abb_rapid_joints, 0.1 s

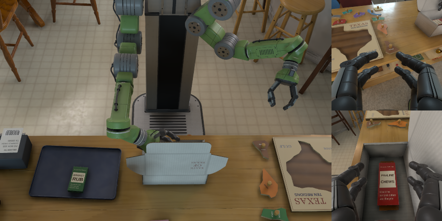R joints 2 31 56 12 92 -118 46, 651 -25 101, 2 78 -63, 100 -2 1, 93, tips 18 -54 147, 18 54 147, -18 54 146, -18 -54 147. L joints 61 -37 87 70 99 -123 72, 441 418 128, 78 -29 -56, -35 -94 0, 36, tips 18 26 147, 18 -26 147, -18 -26 147, -18 26 147. Torso joints 581. Base. Camera 1335 -118 1216, -62 5 -78, 3 100 4
T_ROB_R: MoveAbsJ [2.5,30.9,55.6,12.4,91.7,-118.5,45.8], vmax, fine, tool0;
T_ROB_R: g_MoveTo 92.8;
T_ROB_R: Set_thumb [18.4,-54.4,146.8];
T_ROB_R: Set_index [18.4,54.3,146.8];
T_ROB_R: Set_middle [-18.4,54.0,146.5];
T_ROB_R: Set_ring [-18.4,-54.3,146.7];
T_ROB_L: MoveAbsJ [60.8,-36.8,86.6,69.8,99.0,-123.4,72.1], vmax, fine, tool0;
T_ROB_L: g_MoveTo 35.7;
T_ROB_L: Set_thumb [18.4,25.9,146.7];
T_ROB_L: Set_index [18.4,-25.9,146.8];
T_ROB_L: Set_middle [-18.4,-25.8,146.8];
T_ROB_L: Set_ring [-18.4,25.8,146.8];
Set_torso [580.6];
Set_base [0.0,0.0,0.0];

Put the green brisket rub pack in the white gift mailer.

T_ROB_R: MoveAbsJ [6.2,25.1,63.8,13.3,92.5,-119.4,50.3], vmax, fine, tool0;
T_ROB_R: g_MoveTo 93.2;
T_ROB_R: Set_thumb [18.4,-54.6,146.8];
T_ROB_R: Set_index [18.4,54.7,146.8];
T_ROB_R: Set_ring [-18.4,-54.1,146.5];
T_ROB_L: MoveAbsJ [60.8,-36.9,86.6,69.8,99.0,-123.4,72.2], vmax, fine, tool0;
T_ROB_L: g_MoveTo 35.8;
T_ROB_L: Set_thumb [18.4,25.4,146.2];
T_ROB_L: Set_index [18.4,-26.1,146.9];
T_ROB_L: Set_middle [-18.4,-26.1,146.9];
T_ROB_L: Set_ring [-18.4,26.1,146.9];
Set_base [0.0,0.1,0.0];
